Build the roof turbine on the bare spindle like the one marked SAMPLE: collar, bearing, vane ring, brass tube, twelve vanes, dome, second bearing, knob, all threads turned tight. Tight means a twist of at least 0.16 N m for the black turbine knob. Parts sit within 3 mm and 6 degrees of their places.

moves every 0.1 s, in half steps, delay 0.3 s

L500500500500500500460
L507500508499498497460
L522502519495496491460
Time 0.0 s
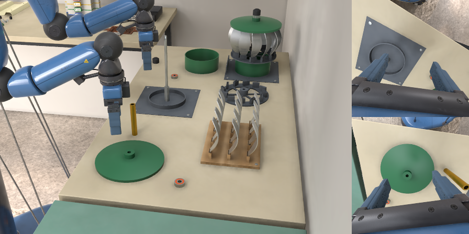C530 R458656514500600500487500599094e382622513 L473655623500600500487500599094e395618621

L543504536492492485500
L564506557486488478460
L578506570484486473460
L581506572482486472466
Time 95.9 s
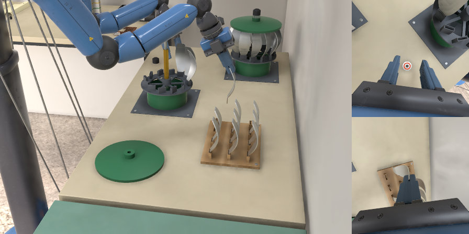C530 R545638566545589493588454487001e447611538 L499662656526587457415499447046e418621636

R421484560499496497500
R434494551
R448502540
R459506531
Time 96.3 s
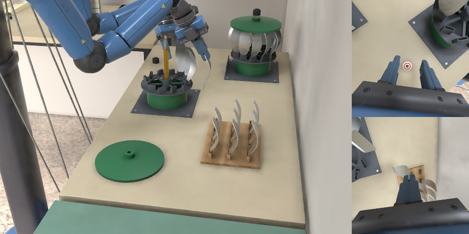C530 R523632581547588495588453490001e438614541 L499662656526587457415499447046e418621636

R471506524
R482504514
R490502506
hold
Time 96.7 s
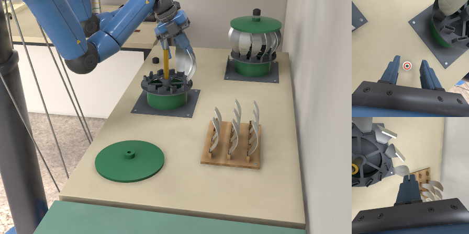C530 R510632590548588495587452491001e432616542 L499662656526587457415499447046e418621636

R497500501
hold
hold
R500502500
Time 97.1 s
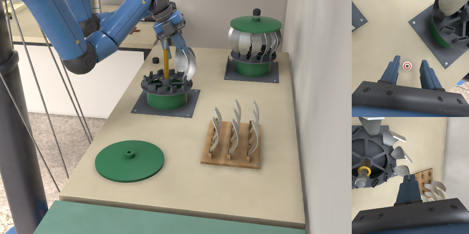C530 R508632592548588495587452491001e431616543 L499662656526587457415499447046e418621636

R500506500501500503500
R500508500
R502508501
R500516500
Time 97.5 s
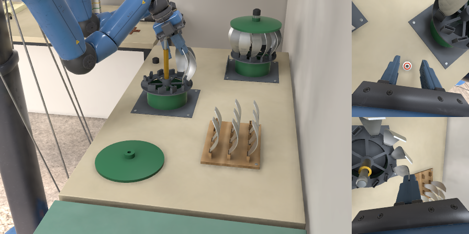C530 R508632592548588495587452491001e431616543 L499662656526587457415499447046e418621636

R500524500
R498522499
R498514499
R500508500
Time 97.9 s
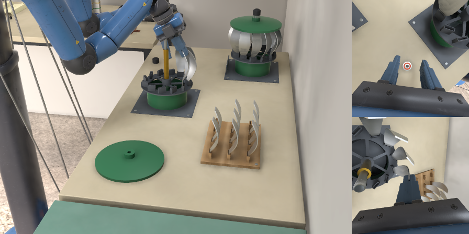C530 R508635593547588496588453491001e430616542 L499662656526587457415499447046e418621636

R500502500
hold
hold
hold
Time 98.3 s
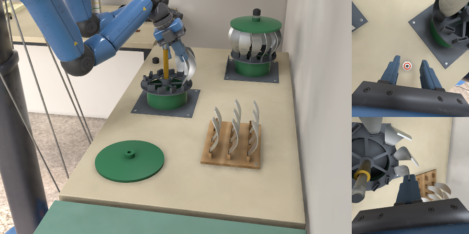C530 R508639593547588495588453491001e429617541 L499662656526587457415499447046e418621636

R503500504500494500500
R506500507498488499500
R509500513500478500500
R512500521500468500500
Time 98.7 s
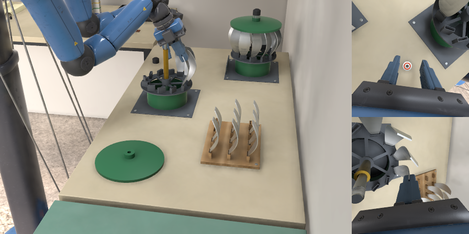C530 R508639593547588496588453491001e429617541 L499662656526587457415499447046e418621636

R513500524501462498500
R512498526501462498500
R510498527500462500500
R508500526500464500500
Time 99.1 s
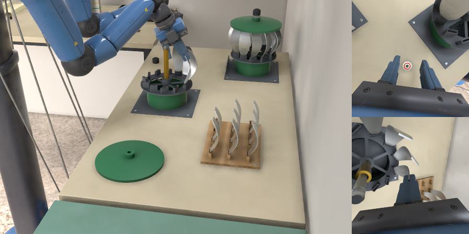C530 R509639595547588501588453503001e430617541 L499662656526587457415499447046e418621636

R504500520500474500500
R501498512500484500512
R500498504500492500500
hold
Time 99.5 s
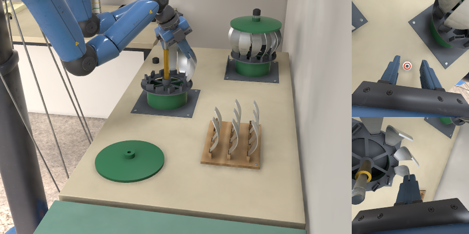C530 R512639601545588515583453528001e432616541 L499662656526587457415499447046e418621636

R499500502
hold
hold
R501498498
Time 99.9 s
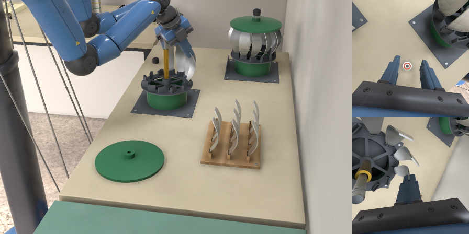C530 R512639603543588520580453537007e432616541 L499662656526587457415499447046e418621636

R497492496
R494486495
R492478485500502500500
R499474469499506502500
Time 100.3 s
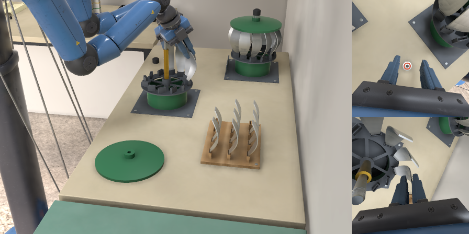C530 R512639603543588520580453537013e432616541 L499662656526587457415499447046e418621636

R520488439501516503500
R543506414500524504500
R552516403498526504500
R555516402499528502500
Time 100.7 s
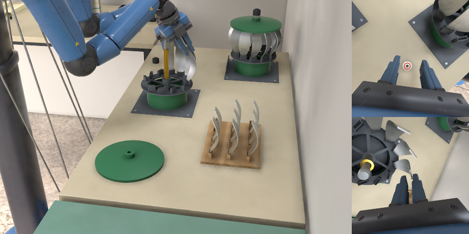C530 R511635599543588519581453535013e432616540 L499662656526587457415499447046e418621636

R555516402499528502500
R553514401499528502500
R553514401499528502500
R554514404500528500500
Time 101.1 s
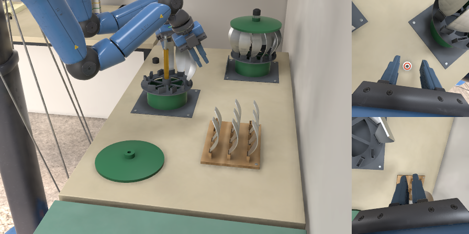C530 R522637579544589510587455519013e435617535 L499662656526587457415499447046e418621636

R554514404498528499500
R551516407498526499500
R541520422498522499500
R528522445498516499500
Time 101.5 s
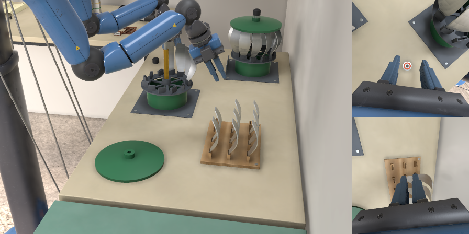C530 R537641555544590500590456497013e440616531 L499662656526586457415500447046e418621636

R515520472
R504514491
hold
R499502502
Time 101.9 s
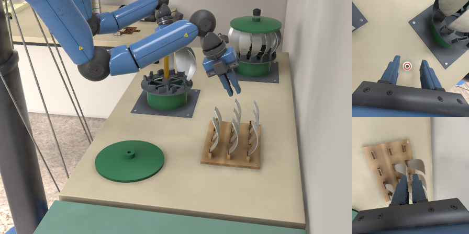C530 R545646540543590493589456485013e445614527 L499662656526587457415499447046e418621636

hold
R500500500
R500500500500502500500
R498506499
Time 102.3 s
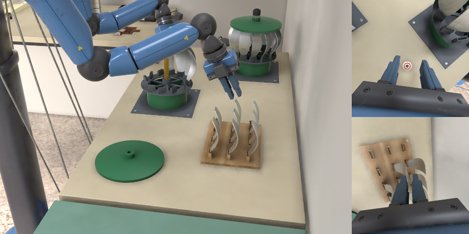C530 R545647540543590492589456485013e445614527 L499662656526587457415499447046e418621636

R498514499
R503526499
R507534499
R508528497
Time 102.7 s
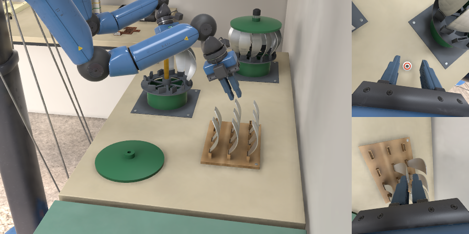C530 R545648540543590492588456484013e444614527 L499662656526587457415499447046e418621636

R506516496
R503506499
hold
hold
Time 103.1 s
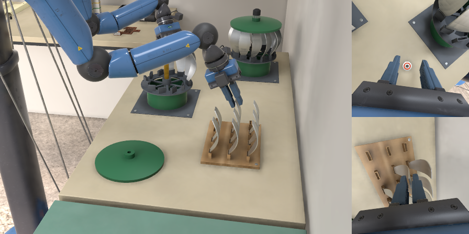C530 R547654540543590492588456484013e444614527 L499662656526587457415499447046e418621636

R500498500501500498487
R500500500
hold
hold
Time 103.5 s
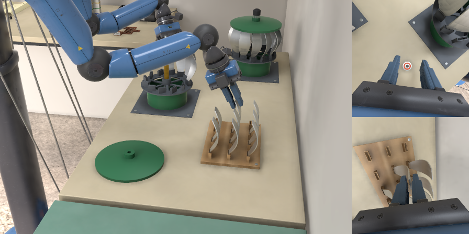C530 R547655540543590492588456484013e445614527 L499662656526587457415499447046e418621636

hold
hold
R500494500
R500484500
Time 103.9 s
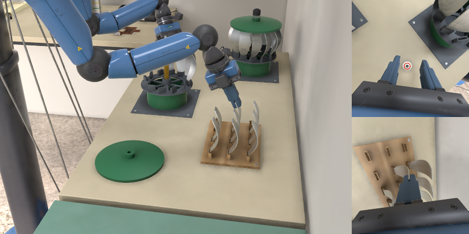C530 R547655540544590492588456484001e444614527 L499662656526587457415499447046e418621636

R500468500
R499450502
R487444523
R463452555500498500500
R443464579500496500500
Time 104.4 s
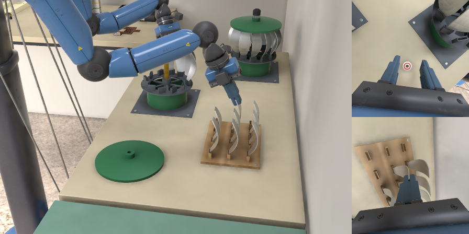C530 R547653540544590492588456484001e445614527 L499662656526587457415499447046e418621636

R437468587499496497500
R437472587499496497500
R437472585501496498500
R437474585501496498500
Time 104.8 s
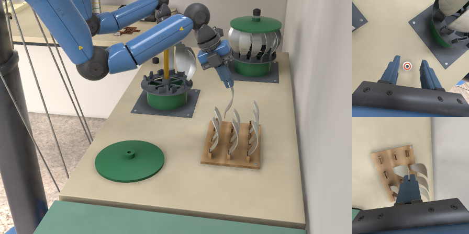C530 R540641550544589493588455485001e442615530 L499662656526587457415499447046e418621636

R439474586499496497500
R441476583500496500500
R446484576500496500500
R455494567
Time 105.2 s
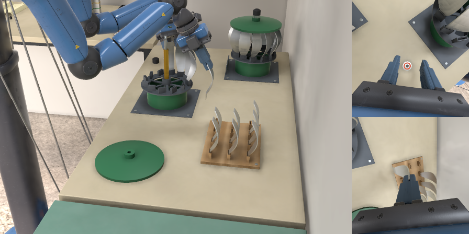C530 R525635569547588494588453488001e436616535 L499662656526587457415499447046e418621636

R462502557
R472506544
R483506527
R490502515
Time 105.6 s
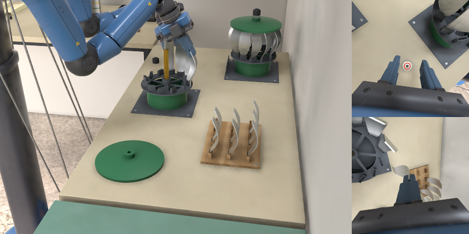C530 R513631585548588495587452491001e432616541 L499662656526587457415499447046e418621636

R496500505
hold
hold
hold
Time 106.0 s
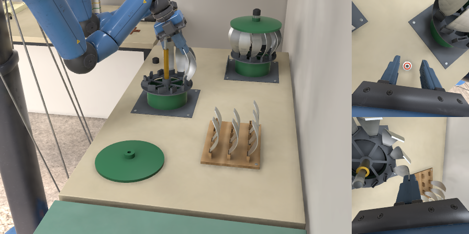C530 R508632593547588495587452490001e431616543 L499662656526587457415499447046e418621636

R500504500
R500506500
R500508500
R500510500
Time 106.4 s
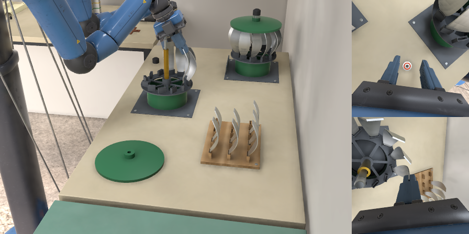C530 R508632593547588495587452490001e431616543 L499662656526587457415499447046e418621636

R500518500
R500524500
R500520500
R500512500
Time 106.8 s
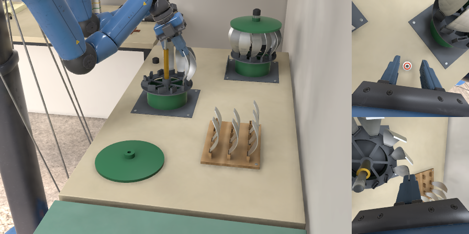C530 R508635593547588495587452491001e431616543 L499662656526587457415499447046e418621636

R498506499
hold
R500500500
hold
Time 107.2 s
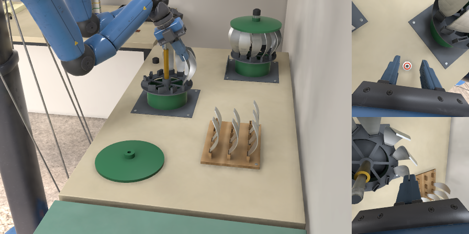C530 R508638593547588495587453490001e430616542 L499662656526587457415499447046e418621636

hold
R503500504500496500500
R506500507500488500500
R509500513500476500500
R513500519500468500500
R513500524500464500500
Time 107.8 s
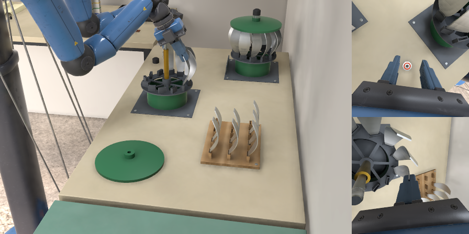C530 R508639593547588496588453492001e430617541 L499662656526587457415499447046e418621636

R512500526500462500500
R510498527501462498500
R509498524501466498500
R505498518500476500500
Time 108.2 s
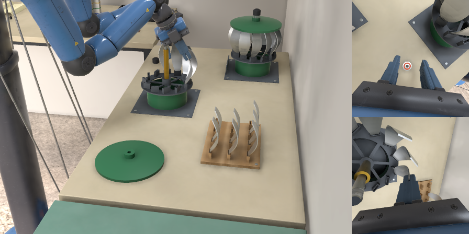C530 R511639597547588506588453511001e431616541 L499662656526587457415499447046e418621636

R503498512500484500512
hold
hold
R500500500
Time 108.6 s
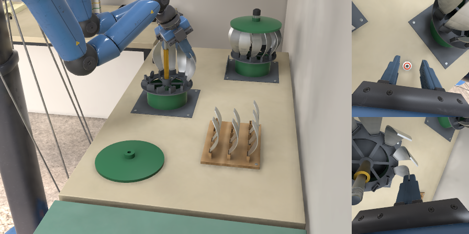C530 R512639602544588517582453532001e432616541 L499662656526587457415499447046e418621636

hold
hold
hold
R495492497
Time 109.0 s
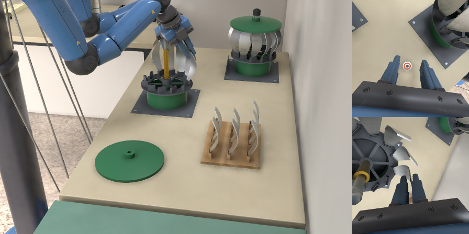C530 R513639603543588519581453535013e432616541 L499662656526587457415499447046e418621636

R493484492
R492478474500504500500
R495476454501508503500
R507490424500516504500
R521508399498522504500
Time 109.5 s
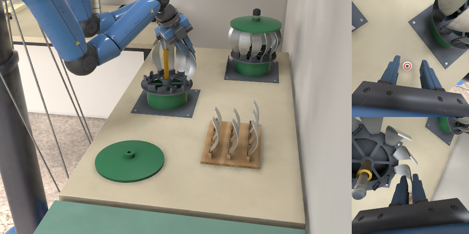C530 R512637602543588519581453535013e432616541 L499662656526587457415499447046e418621636

R527514391499526502500
R525514390499526502500
R525514390499526502500
R525516390499526502500
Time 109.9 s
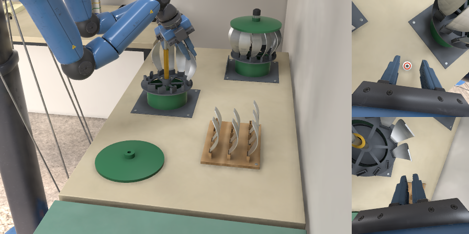C530 R514635587543589514585454526013e431618535 L499662656526586457415499447046e418621636

R526514393499524502500
R525514390497524501500
R525514390497526501500
R525516395498526499500
